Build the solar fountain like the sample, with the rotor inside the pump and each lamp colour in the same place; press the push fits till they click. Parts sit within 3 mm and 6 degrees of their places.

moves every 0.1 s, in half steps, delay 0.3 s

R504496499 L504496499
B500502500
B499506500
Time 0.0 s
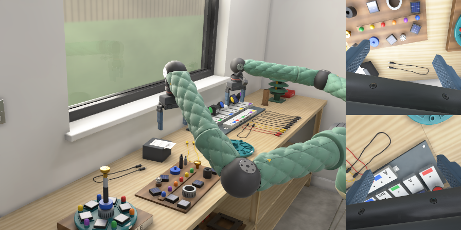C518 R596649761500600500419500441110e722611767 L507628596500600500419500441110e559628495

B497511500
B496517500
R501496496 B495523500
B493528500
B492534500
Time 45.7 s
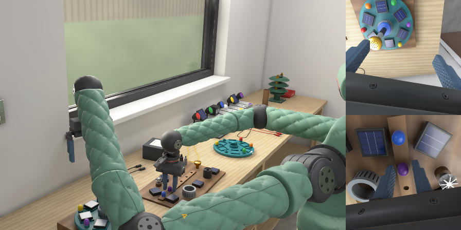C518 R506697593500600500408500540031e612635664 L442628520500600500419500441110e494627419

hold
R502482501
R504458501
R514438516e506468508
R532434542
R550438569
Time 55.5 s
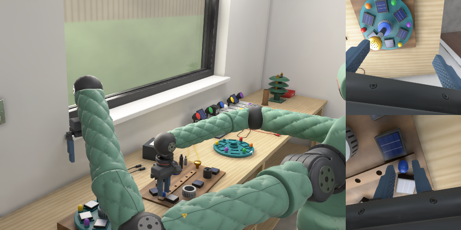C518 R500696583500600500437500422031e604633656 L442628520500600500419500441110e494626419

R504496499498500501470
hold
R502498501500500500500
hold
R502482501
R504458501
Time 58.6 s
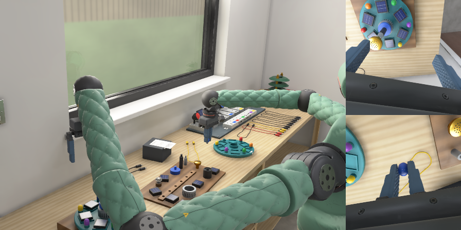C518 R553676683500600500437500422016e679624699 L442628520500600500419500441110e495627419

R552510599e538504504
R553512597
R555516597502500501500
R553520595
R553526595
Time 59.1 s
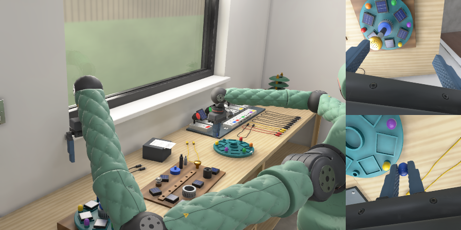C518 R565679706500600500437499422016e693625701 L442628520500600500419500441110e494627419

R544528582e508516500
R534532559e500514500
R520524532e492512500
R509514513e490508499
Re484506500
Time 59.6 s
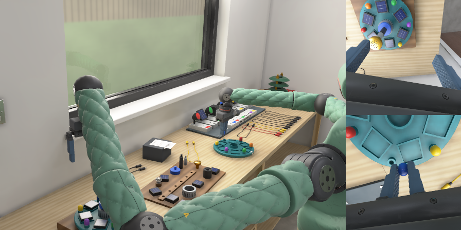C518 R579685733500600500437500422016e703628701 L442628520500600500419500441110e495627419

R502496499
hold
hold
hold
R502504499
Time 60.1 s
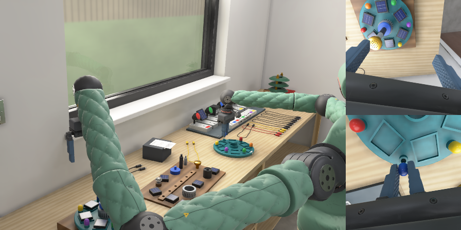C518 R582689737500600500437500422016e704629701 L442627520500600500419500441110e495627419

R502512499
R502516499
R502514501
R502514499
R502516499
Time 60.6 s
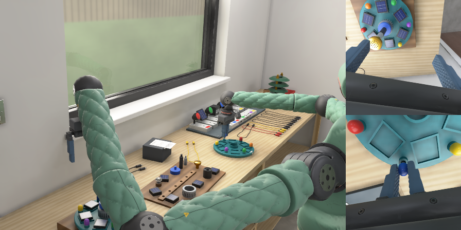C518 R582691737500600500437500422016e704630701 L442628520500600500419500441110e495627419

R502516499
R502506501
hold
hold
R502496501
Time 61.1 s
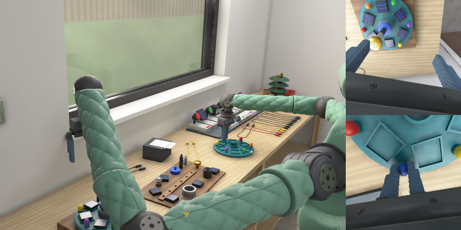C518 R582695737500600500437500422016e704632701 L442628520500600500419500441110e495627419

R502496501500500500511
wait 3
R502490499
R502470499
R502446494500502500500e487476501
R498438470500510500500
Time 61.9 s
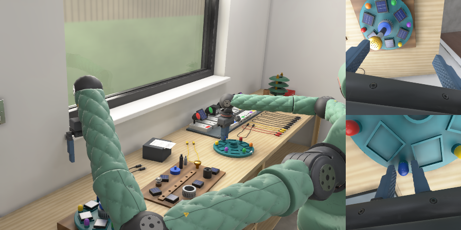C518 R582694737500600500437500422027e704632701 L442628520500600500419500441110e495627419

R488442443500522500525
R481460423500532500500
R481478416500536500500
R481490410499538502500
R481494410499538502500e475500500
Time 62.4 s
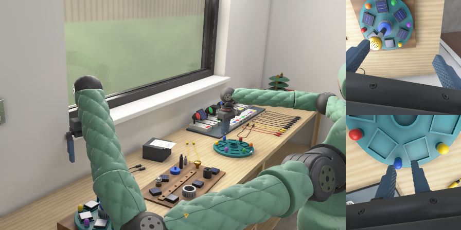C518 R580683731500600500432500427034e704627702 L442628520500600500419500441110e495627419

R479496409498540499500e473496499
R479496409498540499500
R481500410500538500500
R481502410499538502500
R479506407498540501500
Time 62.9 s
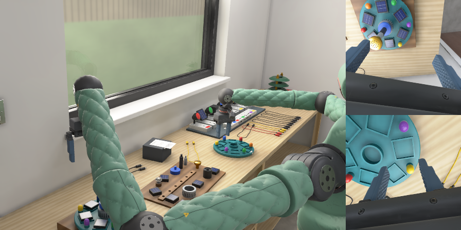C518 R574680709500600501411500454052e701625701 L442628520500600500419500441110e494627419

R481506410498540499500
R480506412500538500500e453506496
R479508409500538500500e448504494
R480510412500538500500
R479512407498540499500
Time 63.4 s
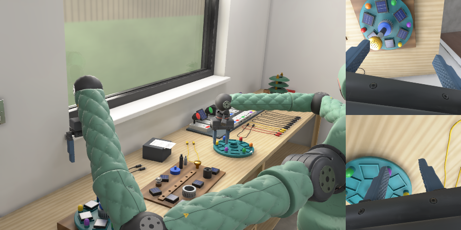C518 R569682688500600500401500483052e695627701 L442628520500600500419500441110e494627419

R481514410499540502500
R482516412499538502500
R482520412500538500500e443514489
R480522418500538500500
R485526434500530500500
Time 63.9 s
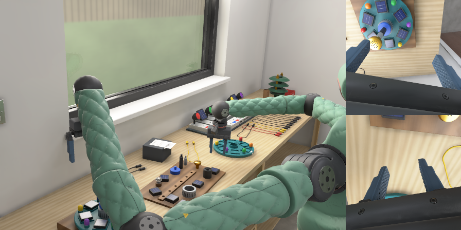C518 R562685663500600501402500521052e684629700 L442628520500600500419500441110e494627419

R491528450498522501500
R497518474
hold
R504498499500500500500
hold
